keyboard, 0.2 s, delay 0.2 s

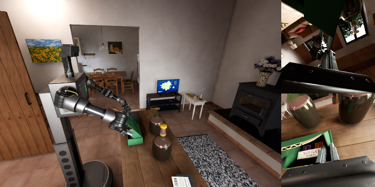R -93 794 931, 73 65 19, 23 3 -97, 14. L -146 707 1116, 21 0 -98, 74 -65 15, 2. Base. Camera 930, 0 37 93, 100 0 0

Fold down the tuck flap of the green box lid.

R> a7 r7 s10 k2 q8 j3 L> a5 f6 s1 i2 l8 x2
